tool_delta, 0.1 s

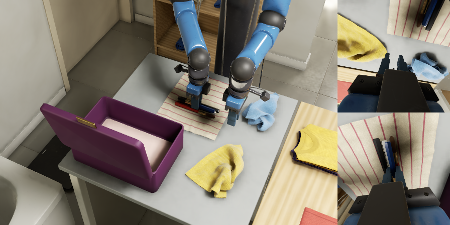R 102 1190 1132, 0 100 0, -46 0 -89, 14. L 221 1122 994, -3 100 -5, 45 6 89, 25. Base. Camera 1225, 0 74 67, 100 0 0

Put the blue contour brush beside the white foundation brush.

R500499501500500500495 L500500500 B500500500
